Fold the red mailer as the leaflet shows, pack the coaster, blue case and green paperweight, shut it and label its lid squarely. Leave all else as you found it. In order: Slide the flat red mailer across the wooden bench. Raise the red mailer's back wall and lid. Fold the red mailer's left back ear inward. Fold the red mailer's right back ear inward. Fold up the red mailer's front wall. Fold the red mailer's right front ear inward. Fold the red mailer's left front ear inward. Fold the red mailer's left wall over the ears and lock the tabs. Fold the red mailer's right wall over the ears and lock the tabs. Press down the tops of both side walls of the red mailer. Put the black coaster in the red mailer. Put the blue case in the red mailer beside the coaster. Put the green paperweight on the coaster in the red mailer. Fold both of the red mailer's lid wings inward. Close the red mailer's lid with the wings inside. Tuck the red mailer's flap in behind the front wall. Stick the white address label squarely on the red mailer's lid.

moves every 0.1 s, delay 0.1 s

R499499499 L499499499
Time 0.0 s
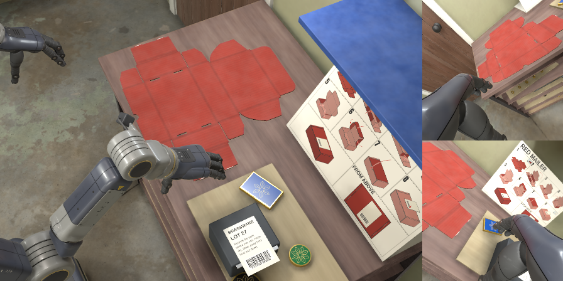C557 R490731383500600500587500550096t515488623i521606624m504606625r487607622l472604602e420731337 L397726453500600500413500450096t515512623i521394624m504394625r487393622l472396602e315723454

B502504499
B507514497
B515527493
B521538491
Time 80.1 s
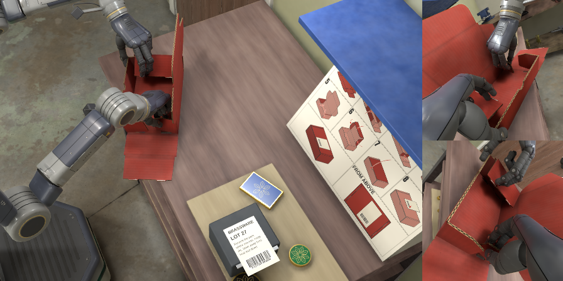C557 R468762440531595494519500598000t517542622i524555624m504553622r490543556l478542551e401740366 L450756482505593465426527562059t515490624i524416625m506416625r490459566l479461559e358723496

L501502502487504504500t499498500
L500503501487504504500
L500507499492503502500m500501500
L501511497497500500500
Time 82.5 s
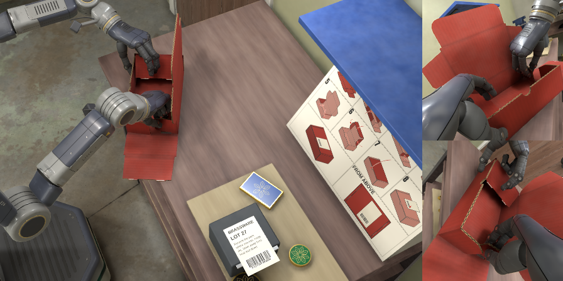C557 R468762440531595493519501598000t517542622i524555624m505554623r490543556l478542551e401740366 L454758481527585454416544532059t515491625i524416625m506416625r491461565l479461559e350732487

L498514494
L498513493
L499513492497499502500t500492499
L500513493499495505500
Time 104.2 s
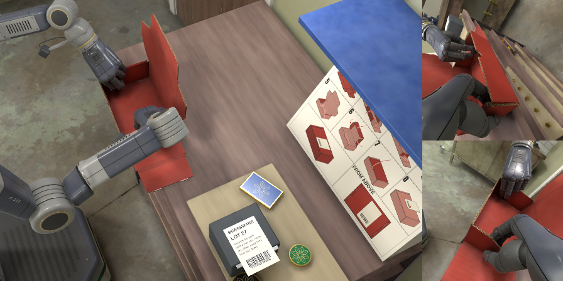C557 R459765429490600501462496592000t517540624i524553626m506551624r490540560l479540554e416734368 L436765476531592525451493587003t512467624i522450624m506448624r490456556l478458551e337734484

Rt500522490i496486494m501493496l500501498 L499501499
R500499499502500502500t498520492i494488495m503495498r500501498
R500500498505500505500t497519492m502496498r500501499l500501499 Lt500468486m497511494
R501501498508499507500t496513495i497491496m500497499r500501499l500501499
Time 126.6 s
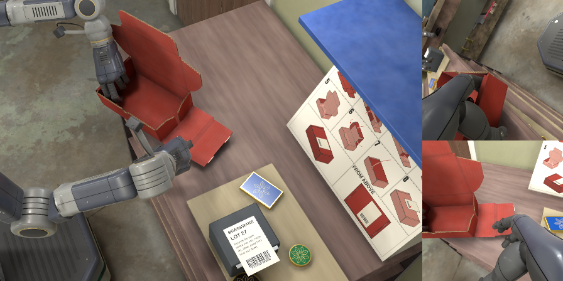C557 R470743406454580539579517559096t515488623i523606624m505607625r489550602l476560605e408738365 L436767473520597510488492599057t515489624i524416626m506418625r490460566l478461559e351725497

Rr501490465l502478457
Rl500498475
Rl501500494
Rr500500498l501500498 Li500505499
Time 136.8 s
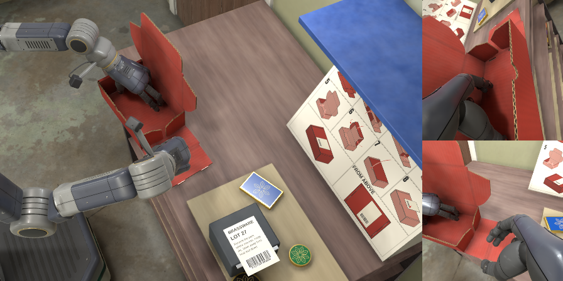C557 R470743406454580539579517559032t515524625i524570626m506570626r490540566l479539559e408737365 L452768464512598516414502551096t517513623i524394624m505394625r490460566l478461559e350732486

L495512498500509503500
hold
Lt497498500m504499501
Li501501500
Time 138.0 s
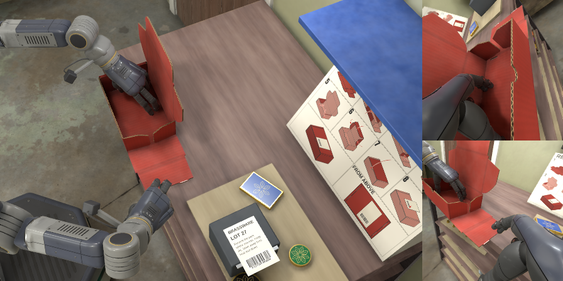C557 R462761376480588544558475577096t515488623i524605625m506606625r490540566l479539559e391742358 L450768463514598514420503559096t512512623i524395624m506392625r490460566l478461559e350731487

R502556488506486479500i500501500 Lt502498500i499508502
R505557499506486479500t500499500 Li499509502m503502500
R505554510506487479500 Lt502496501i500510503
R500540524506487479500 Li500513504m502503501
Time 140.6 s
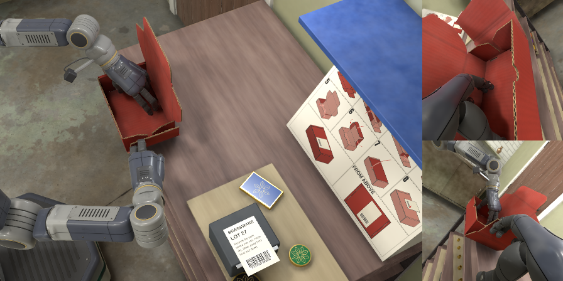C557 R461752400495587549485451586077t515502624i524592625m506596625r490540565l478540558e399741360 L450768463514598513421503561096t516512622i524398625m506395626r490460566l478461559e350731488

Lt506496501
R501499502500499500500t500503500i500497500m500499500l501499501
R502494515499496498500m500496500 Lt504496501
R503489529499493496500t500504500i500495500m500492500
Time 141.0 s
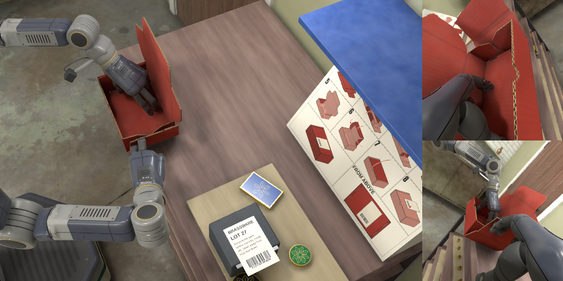C557 R461751403495587548482452586075t515503625i524590625m506596625r490540566l479539559e401740361 L450768463514598513421503561096t517512622i524398625m506394625r490460566l478461559e350731488

R503489533499493496500t500504500m500495500 Lt503496501
R502491531499495496500t500504500i500496500m500495500 Lt506496501
R500494529499497495500t500504500m500495500 Lt501496501
R497496528499499495500t500504500i500497500m500498500 Lt503496500
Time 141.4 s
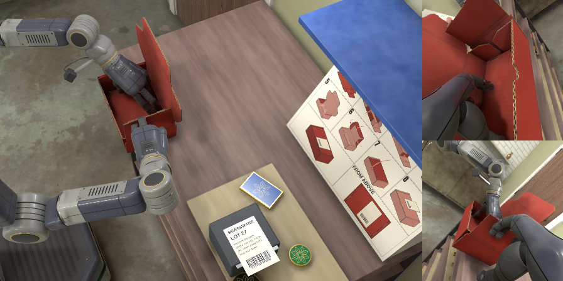C557 R462747416497589546472455585064t515507625i524586625m506587625r490540566l479539559e405739363 L450768463514598513421504561096t516512622i524398625m506394625r490460566l478461559e350731488

R493501525499501495500t501516499i499491500m500493499r500501498l500500498 Lt497496500
R491505521500502495500t501521497i499488499m500490498r500500497l500500497 Lt502497501
R492510518500502496500t502530494i499485498m500484497r500500497 Lt499496501
R493515515500502496500t501521495i500489499m500486498r500500497l501501497 Li501511502
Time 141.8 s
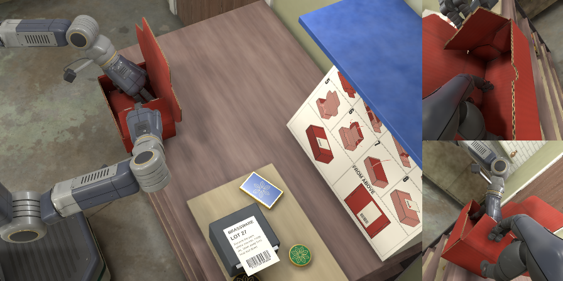C557 R460748426504589546470457585027t516530622i523570624m506575623r490540563l479539557e401740364 L450768463514598512420504560096t515511622i523398625m506394625r490460566l478461559e349732487

R493517512500502495500t499486503i501509502m500503502r500500502l500500502 Lt503497501
R494517509498503493500t498479505m500506503r500500502l500500502
R495516507493503490500i502513502r500500502
R496514505489503487500t500496500m500499500r500500502l500500502
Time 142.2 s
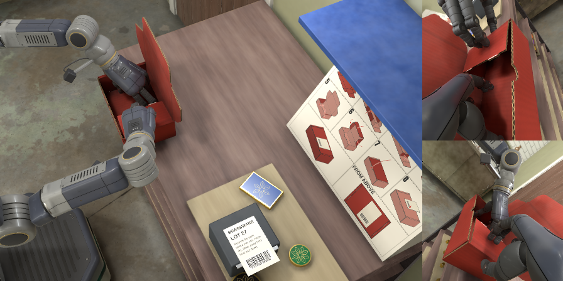C557 R458755430515590542469464588043t515519625i524578626m506576625r490540564l479539558e394741362 L450768463514598512421504561096t515512621i523398625m506394625r490460566l478461559e349732487

R497511504485503486500i501501501 Lt504497501
R498510502482502485500t500503500i500501500m500497500
R499510501481501484500t500509499i499497499m500498500r500501500l501500500 Lt502497501
R499511501482501484500t500509499i499496499m500497500r500501498l501500498 Lt504497501
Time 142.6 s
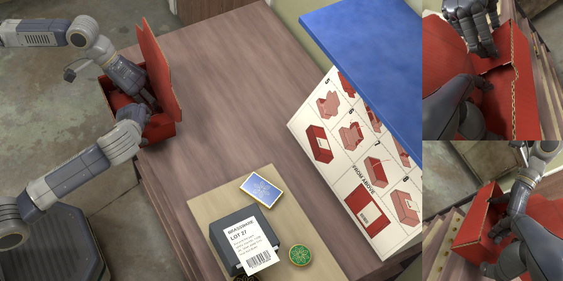C557 R457759431537591518467495594039t515522624i524579626m506574625r490540566l479539560e391742361 L450768463514598512421504561096t515511622i523398625m506394625r490460566l478461559e349731487

R499511501485501487500i499496499 Lt503497501
R499511500490501490500r500500498l500500498 Lt499496501
R500508499495501494500t500504500i500497500m500497500 Lt504497501
Rr500500499 Lt502497501
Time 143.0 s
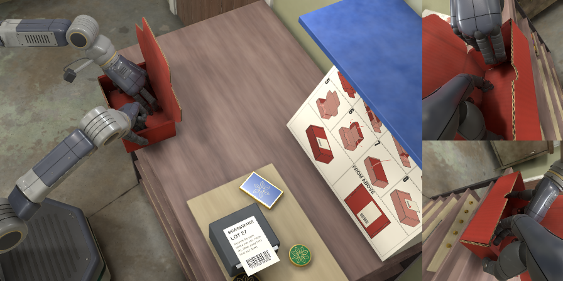C557 R457763430552586503469515594031t515528624i523575625m506572625r490540564l479539557e389742360 L450768463514598512421504561096t515511622i523397625m506394625r490460566l478461559e349732487

Rt501505499i500497500m500497499 Lt504497502
Rt501506499i500496500m500495499r500501499l500500499 Lt504497501
Rt501507499r500501498 Lt502497501
Rt501508498i500496500m500495499l500501498 Lt499496501
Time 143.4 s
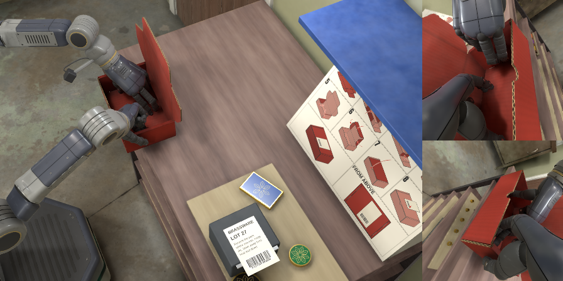C557 R457763430552586503470515594026t515530624i523573625m506570625r490541562l479539556e389742359 L450768463514598513421504561096t515511622i523398625m506394625r490460566l478461559e350731487

Rt501510497i500495499m500494498r500500497 Lt503497501
Rt501509498m500495499l501501498
Rt501505499i500498500m500497500r500500497l500501498 Lt502497501
Rt501503499i500501500m500499500l500501498
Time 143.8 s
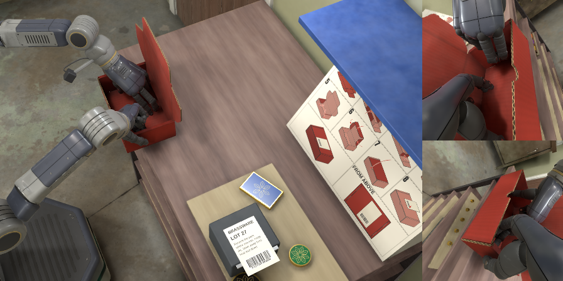C557 R457763430552586503470515594023t515531624i523570625m506567625r490541559l479541554e389742359 L450768463514598512421504561096t515511622i523398625m506394625r490460566l478461559e349731487

Rt500502500r499501498 Lt499496501
Rr499501500 Lt504497501
Ri500499500l500499501 Lt504497501
R500502500499500500500t501507498i500498500r500500501 Lt503497501
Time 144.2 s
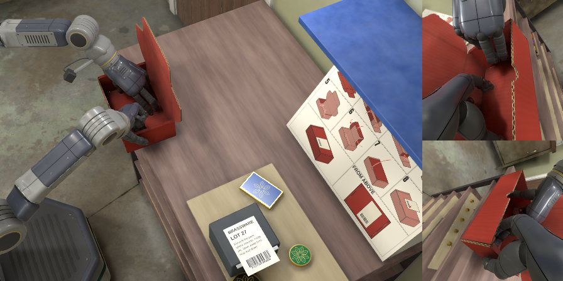C557 R457763430552586503469515594025t515530624i523571625m506568625r490542558l478541553e389742359 L450768463514598512420504561096t515511622i523398625m506394625r490460566l478461559e349732487

R501506501t501512496i500495499m500496499 Lt499496501
R501510501498500500500t502519494i499492499m500492498l501500499 Lt503497501
R501508500t503522492i499492498m500491497r500500499
R502507498t503524491 Lt500497501
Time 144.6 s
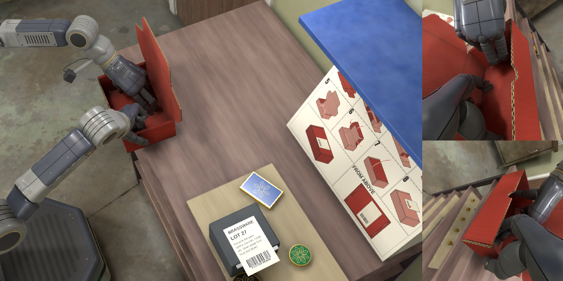C557 R458764430552585502470516594021t515531624i523568624m506566624r490542559l479541553e389742360 L450768463514598513420504560096t515511622i523397625m506394625r490460566l478461559e349731487

R502507498t503525491i499493498m500491497 Lt504497501
R502506497t503525491 Lt503497501
R502506497501500501500t503525491i499493499m500490497 Lt504497501i502512503
R501505498503500502500t504525490i500491498m499489496r500501499l500501500 Lt502497501
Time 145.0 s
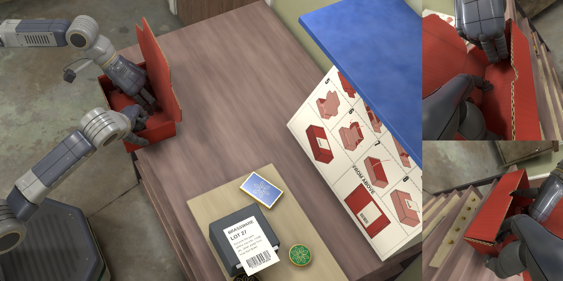C557 R458764429552585503470515594014t515536622i523566624m506564624r490542558l479541553e388742359 L450768463514598513420504560096t515511622i523398625m506394625r490460566l478461559e349731487

R501504499504500502500t504524490i500491498m499489496 Lt504497501i502511503
R500502501505500502500t504524490i499491498m499489496l500501499 Lt503497501
R500501501505500502500i499492498m500489496 Lt499496501
R500501501505500502500t505523490i499493498m500488496r500500499 Lt504497501i502510502
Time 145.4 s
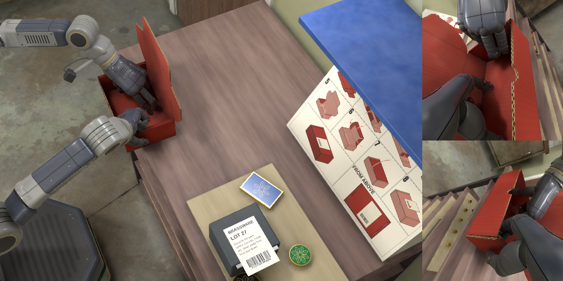C557 R458764428550586509470508595005t514541621i523560623m506561623r490543557l478542552e387742358 L450768463514598513420504560096t514512622i523399626m506394625r490460566l478461559e349732487

Rt505524488i499491497m500486494 Lt503497501i502509502
Rt505525488i499490497m499485494 Lt505497501
Rm499485493r500501499 Lt504497501
Lt500496501i502509502
R500501502t506526487 Lt503497501
Lt505497501
Lt504497501
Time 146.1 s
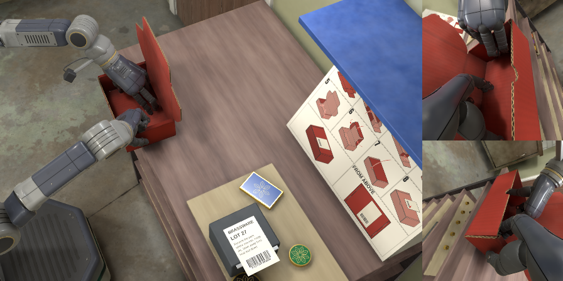C557 R458764428549586511470505595004t514541622i523560624m506560624r490543556l478542551e386742358 L450768463515598512420504560096t514511622i523398625m506394625r490460566l478461559e349732487

Lt502496501
Lt504497501i502508502
Lt500496501
hold
Lt503497501
hold
hold
Li503508501
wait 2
Lt504497501i503511503
Li502513503
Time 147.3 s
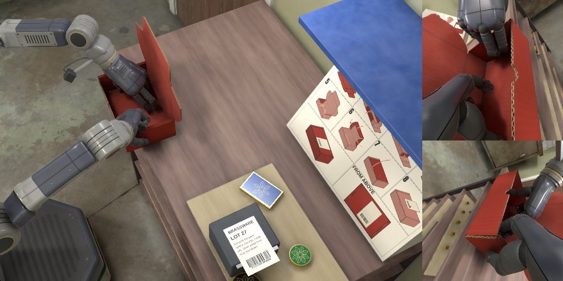C557 R458764428549586511470505595004t514541622i523560624m506560624r490543556l478542551e386742358 L450768463515598512420504560096t514512622i523398625m506394625r490460566l478461559e349732487

Lt502497501i502513503
Lt504497501i502511502
hold
Lt500496501
R500502502499500503500
R501503502497499507500 Lt503496501
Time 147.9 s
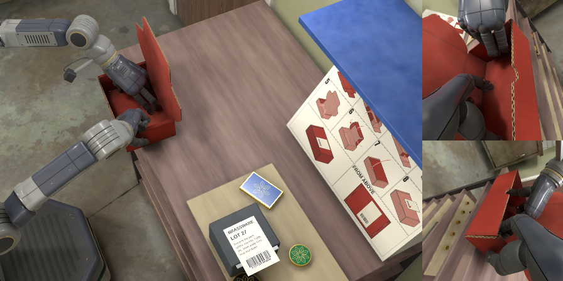C557 R458764428548587511469505595004t514541622i523560624m506560624r490543556l478542551e387742358 L450768463515598512420504560096t514512621i523398625m506394625r490460566l478461559e349732487

R501504502496499509500
R502505502495500510500t506523489m500487493
R502507503495501513500t503511496i499496499m500494498
R503510502494501516500t499500500i500501500m500501501 Lt505497502
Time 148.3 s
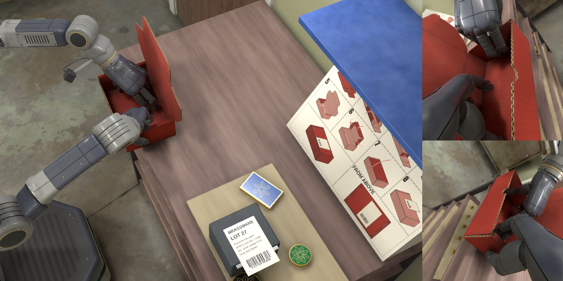C557 R459764429534594505468506595004t515540622i523559624m506559623r490543556l478542551e395741363 L450768463515598512420504560096t514511621i523398625m506394625r490460566l478461559e349732487

R502512501495501513500t500499500i500502500m499503501 Lt504497502
R502512500i500503500 Lt504497501
R502514499t501502499i500501500 Lt502496501
R502516498i500498500m500499500r500500502 Lt504497501
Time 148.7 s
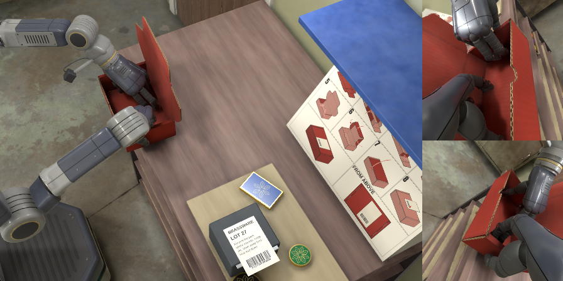C557 R458765430526597502468506594012t514535623i523561624m505562624r490543553l478542551e399740365 L450768463514598513420504560096t514511622i523397625m506394625r490460566l478461559e350731487

R502517498t501505498m500499500 Lt502497501
R502519497r500500504 Lt504497501
R502521496t501507498
R502522496t501508498r500500505 Lt504497501i503512503
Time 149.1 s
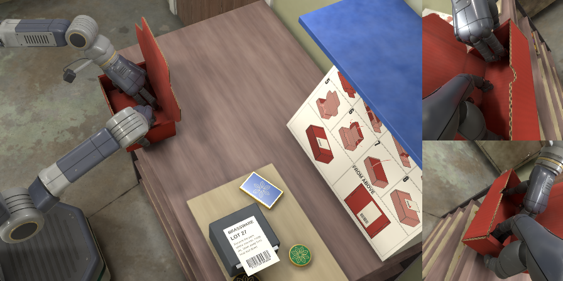C557 R458765430527596503468506595011t514534623i523559624m505561624r490543552l478542551e399740365 L450768463514598513420504560096t514511622i523397625m506394625r490460566l478461559e350731487

Rt501509497r500501506 Lt502497501
R502523496t501510497 Lt500497500
Rt501511497r499501507 Lt504498501
Rt500512497 Lt503498501
Rt500512496 Lt505498501
Rt501513496r500501508 Lt503498501i504512503
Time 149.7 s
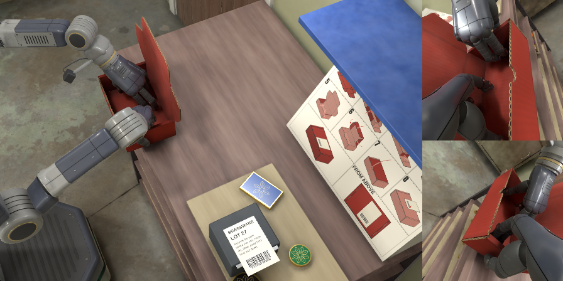C557 R458765430528596503468506595011t514535623i523559624m505561624r490543553l478542551e398740365 L450768463514598513420503560096t514511622i523397625m506394625r490460566l478461559e350731487

Rt501514495 Lt504498500
Rr500502508
Rt501515495
Lt504498501
Rt501516494 Lt500497501
Rr499501508
R501524497t501517493 Lt503498501
Rr499502509 Lt504498501
Rt501517493
Rr500502509
Rt501518493r500502510 Lt505498500
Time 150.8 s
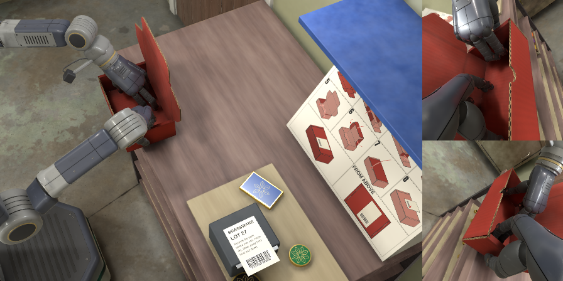C557 R459765430529596504468506595009t514536623i523559624m505561624r490543554l478542552e398740365 L450768463514598513420503560096t514510622i523397625m506394625r490460566l478461559e350731487

Lt503498500i504512502
Lt505498500
R501523497t501517493i500502500m500502500r500502508 Lt503498501
R500513496t501507496i501510501m500509501r500502509l500499501 Lt499497501
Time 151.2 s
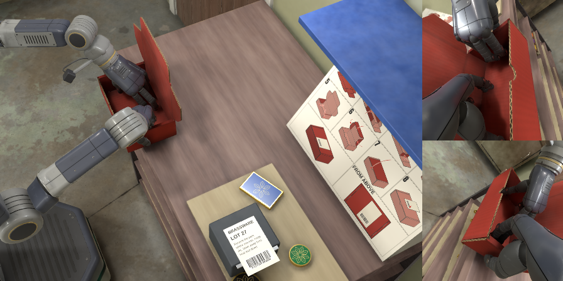C557 R459765430528596503468507595012t514534623i523559624m505562624r490544558l478542552e399740365 L450768463515598513420504560096t516511622i525398625m506394625r490460566l478461559e349732487

R500500497499500506500t502504497i501510501m501509501r500500514l501497503 Lt503497501i502512503
R501489497504500502500t502501499i500508501r499500513l500499503
R501479497509500497500t502500500i500502501m501501500r499499514l500499505 Lt502497501
R499473498508502496500t501488502i500509501m500508500r500499505 Lt498496501i500510502
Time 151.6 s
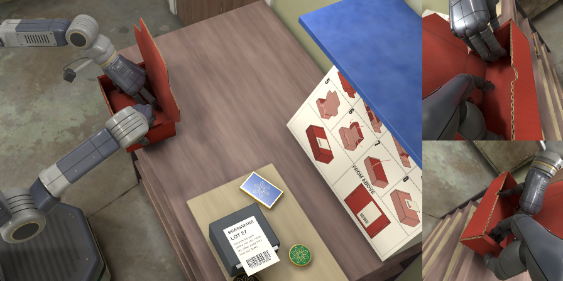C557 R459760429528596508468502595021t515534622i523570625m506570625r489544573l478540555e398741364 L450768463515598512421505561096t516512621i526399626m506394625r490460566l478461559e349732487

R499471499503505497500t500478502i500514500m500514500r501497496l501499504 Lt502497502
R500472500501506498500t499478502r501496494l501500502 Lt502497501i500510502
R500474501501505498500i500507500r500498495 Lt501497501i500510502
R500484500500503499500 Lt498496501i499509502
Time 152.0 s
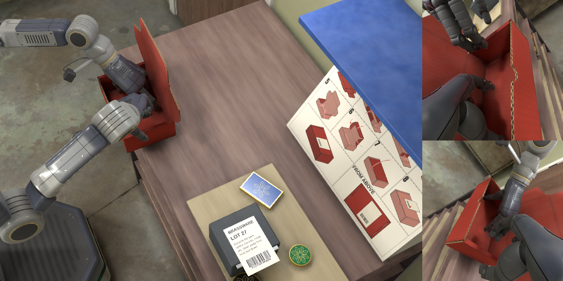C557 R458747429533594509475499597057t515511624i524583625m506584625r490541569l479539559e399740365 L450768463514598512421504561096t516512622i525399626m506394625r490460566l478461559e349732487

Rt500498500r500500498 Lt503497501
Rr500500498 Lt503497501
Lt502497501i499510502
Rr500499498
Lt499496501
R501501500 Lt504497501
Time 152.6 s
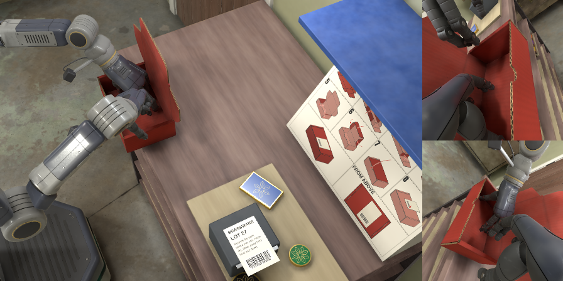C557 R458746429533594509476500597060t515510624i524585626m506584625r490540566l479539559e400740366 L450768463514598512421504561096t515511622i524399626m506394625r490460566l478461559e349732487

R501502500 Lt504497501i499509502
Lt503497501
R501501500
Lt501496501
Lt499496501
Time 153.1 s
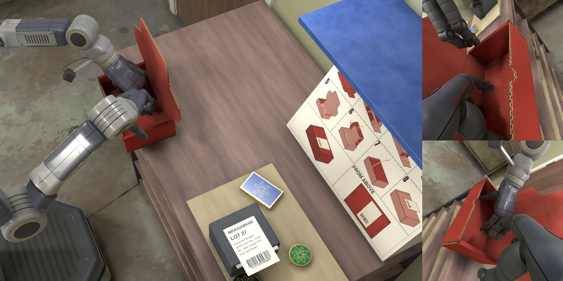C557 R459746429533594509476500597060t515510624i524585626m506584625r490540566l479539559e400740366 L450768463514598512421504561096t515511622i524399626m506394625r490460566l478461559e349732487

Lt503497501i499509502
hold
Lt500497501
Lt504497501
Lt503497501
Lt504497501
Lt502497501i500509502
Lt504497501
Lt503497501
hold
Lt501497501
Lt499497501i500508502
Lt504497501
Lt504497501
Lt500497501
L498512501t504497501i500507501
Lt504497501
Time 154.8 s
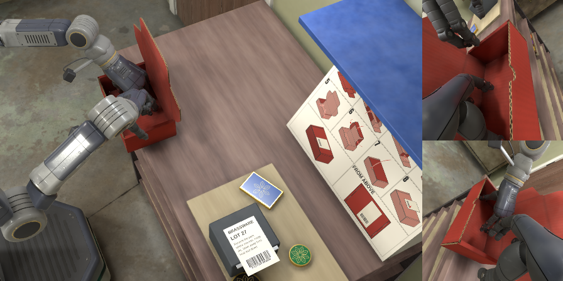C557 R459746429533594509476500597060t515510624i524585626m506584625r490540566l479539559e400740366 L450768463514598512421504561096t515511622i523399626m506394625r490460566l478461559e349731487

Lt503497501i501507501
hold
Lt501497501i500508502
Lt499497500i500509502
Lt503497501i500510503
Lt502497501i500511503
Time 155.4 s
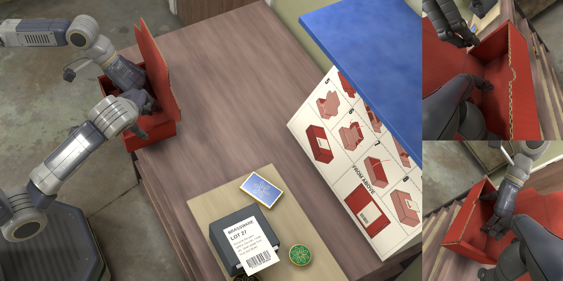C557 R459746429533594509476500597060t515510624i524585626m506584625r490540566l479539559e400740366 L450768463514598512421504561096t515511622i523398625m506394625r490460566l478461559e349732487

Lt499497501
Lt502497501i500510502
Lt504498501
Li500509502
L498509501t502497501
L498491499t499497501
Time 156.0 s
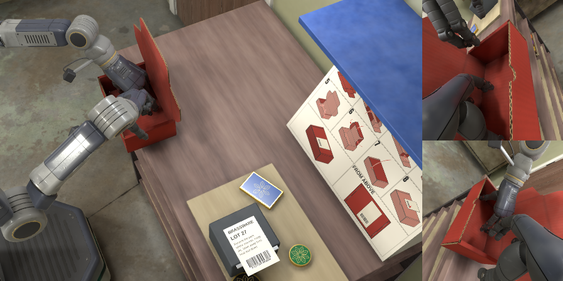C557 R459746429533594509476500597060t515510624i524585626m506584625r490540566l479539559e400740366 L450768463514598512421504561096t515511622i523399626m506394625r490460566l478461559e349731487

L498469496502501503500t503497501
L497448495502505501500t499501501i501500500
R498501499500500500500 L492442498502509500500t499503500i501490497e516478524
R498515499498498503500 L483452514502514499500t500503499i500488497
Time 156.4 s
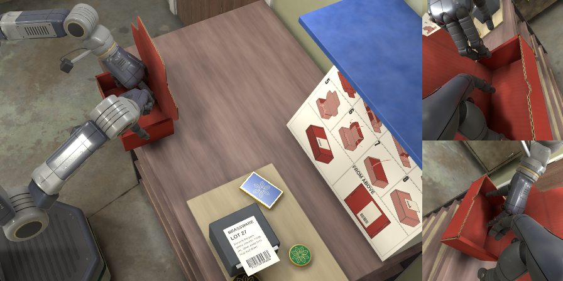C557 R459746429533594509476500597060t515510624i524585626m506584625r490540566l479539559e400740366 L449753462513598514424501565095t516510624i524405627m506394625r490460566l478461559e355726494

R500529500496495506500 L474469530503518499500t500502500
R501535500496494507500 L472495536502519499500
R501534500496494506500 L476520533502518499500
R500526500498496504500 L485542519501513500500
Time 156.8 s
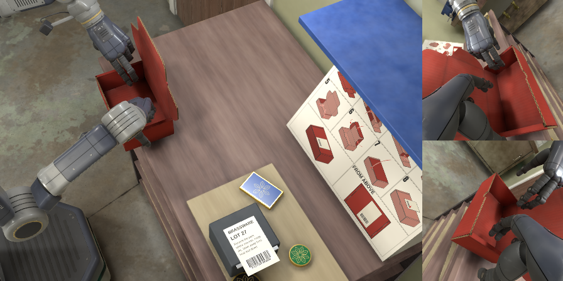C557 R459759429524597505469503595060t515510624i524585626m506584625r490540566l479539559e400740366 L439744474518597513443499582096t515512623i524394624m506394625r490460566l478461559e347724499

R500517499 L495552504501506500500
R500514498 L499543498501502500500
R499518497r500500502 L500529499e496506493
R499518496 L500520500
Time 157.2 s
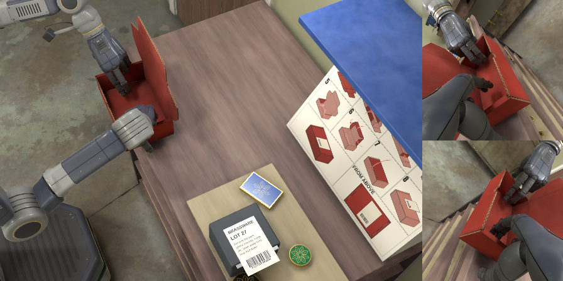C557 R459764430524597507466502594060t515510624i524585626m506584625r490540562l479539559e400740365 L436763477520597513451499587096t515512623i523394624m506394625r490460566l478461559e342728494

Rr500500504 L500518500
L499520501r500500503
Rr500500505 L498520502
L497521502r501501507
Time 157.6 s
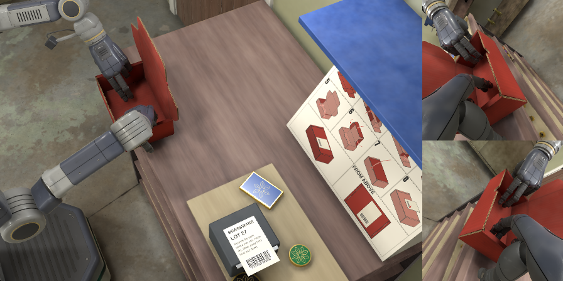C557 R459764430525597508466501594060t515510624i524585626m506584625r490541561l479539559e400740365 L438765476522597514451499587096t515512623i523394624m506394625r489458558l478461559e342729493

Rr500500506 L497522502r501502509
Rr500500507 L496522503r501502511
L496522503r501502512
Rr500500508 Lr501502513
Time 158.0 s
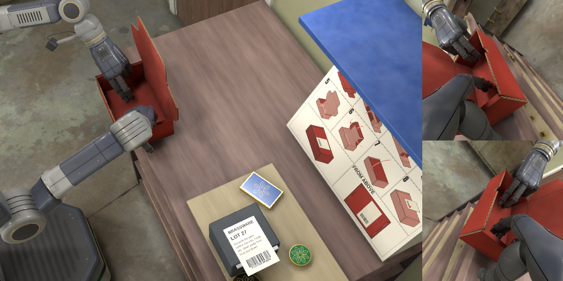C557 R459764430525597508466501594060t515510624i524585626m506584625r490541563l479539559e400740365 L438766476523596515451498587096t515512623i523394624m506394625r489459556l478461559e342729493

Lr501501515
Rr499500509 L495523503r501501516
Rr499499509 Lr501501517
Lr501500518
Rr500500509 L496523503r501500519
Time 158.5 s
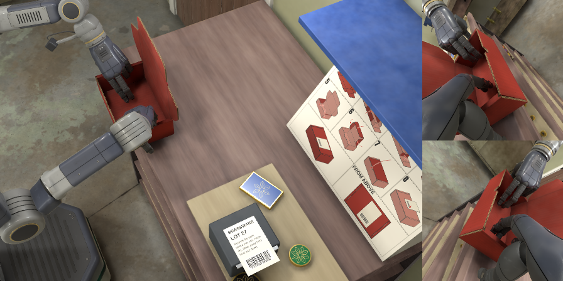C557 R459763429525596508467501594060t515510624i524585626m506584625r490540565l479539559e400740365 L438766476523596515451498587096t515512623i523394624m506394625r490459557l478461559e342729493

Lr501500519
Lr500499519
Lr500498519
hold
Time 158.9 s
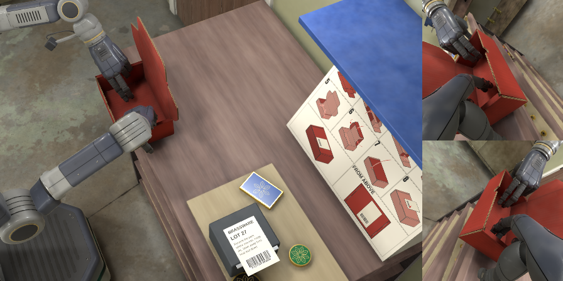C557 R459763429525596508467500594060t515510624i524585626m506584625r490539566l479539559e399740365 L438765476524596515451499587096t515512623i523394624m506394625r490460559l478461559e342729492

Lr500497519
Lr499497519
Lr499496519
Rr499501507 Lr499496520
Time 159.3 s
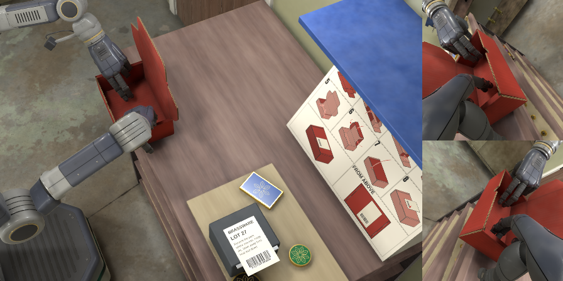C557 R459763429525596508467500594060t515510624i524585626m506584625r490539566l479539559e400740365 L437765477524596515451499587096t515512623i523394624m506394625r491459560l478461559e342729492

Lr499495520
hold
Rr500502506
R499518499 L499525500
